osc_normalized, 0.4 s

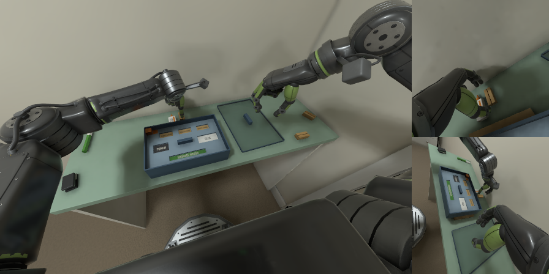R 343 -277 1001, 0 -1 -100, 70 71 -1, 35, tips 15 22 125, 24 72 125, 7 72 125, -10 40 66, -21 39 59. L 583 -38 860, 7 0 -100, -100 -3 -7, 58, tips 15 -11 124, 23 -83 125, 6 -83 126, -10 -40 66, -21 -39 60. Base. Head -15 52. Camera 95 -22 1265, 59 -16 -79, -27 -96 0

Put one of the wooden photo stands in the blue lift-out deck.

[0.000, 0.000, 0.000, 0.000, 0.000, 0.000, 0.27, 0.000, 0.000, 0.000, 0.000, 0.000, 0.000, 0.000, 0.000, 0.000, 0.000, 0.000, 0.000, 0.000, 0.000, 0.000, 0.005, 0.003, -0.037, 0.000, 0.000, 0.000, -0.20, 0.000, 0.000, 0.000, 0.000, 0.000, 0.000, 0.000, 0.000, 0.000, 0.000, 0.000, 0.000, 0.000, 0.000, 0.000, 0.000, 0.000, 0.000, 0.000, 0.000]
